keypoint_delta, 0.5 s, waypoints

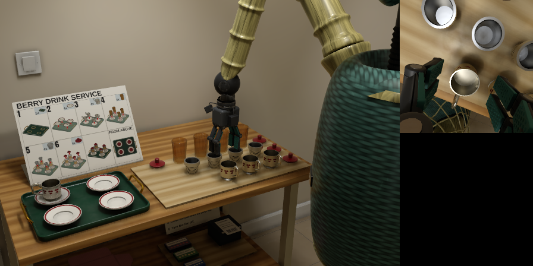R 86 684 1479, -2 100 0, 80 1 60, 75. Base. Camera 809, 0 39 92, 100 0 0

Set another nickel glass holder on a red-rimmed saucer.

R587521527516501485487500515 B500500500
